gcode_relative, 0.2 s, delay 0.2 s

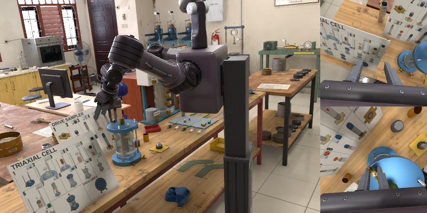R 594 -57 233, 0 -1 -100, -83 -55 1, 16. L 457 248 376, 50 0 -87, 0 -100 0, 50. Base. Camera -298 1284 759, 39 -88 -28, -92 -38 -8

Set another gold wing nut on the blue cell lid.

T1 G91 G1 X0.0 Y0.0 Z0.0 A0.0 B0.0 C0.0 S31.8
